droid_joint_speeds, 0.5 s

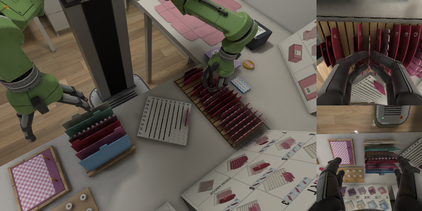R joints 19 -26 85 48 128 138 19, 453 -323 230, 0 0 -100, 0 100 0, 126, tips 18 -74 147, 18 74 147, -18 74 147, -18 -74 147. L joints 5 11 11 74 44 -116 -146, 519 208 61, 2 -10 -99, 100 -1 2, 5, tips 18 11 147, 18 -11 147, -18 -11 147, -18 11 146. Torso joints 843. Base. Camera 764 -247 654, -41 31 -86, 56 83 4

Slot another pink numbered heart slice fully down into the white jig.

[0.00, 0.01, 0.00, 0.00, 0.00, 0.00, 0.00, 0.00, 0.000, 0.000, 0.000, 0.000, 0.000, 0.000, 0.000, 0.000, 0.000, 0.000, 0.000, 0.000, 0.00, 0.01, -0.02, -0.02, -0.02, 0.04, -0.02, 1.00, 0.000, -0.012, 0.000, 0.000, 0.012, -0.001, 0.000, 0.011, 0.000, 0.000, -0.010, -0.001, 0.000, 0.000, 0.000, 0.000]
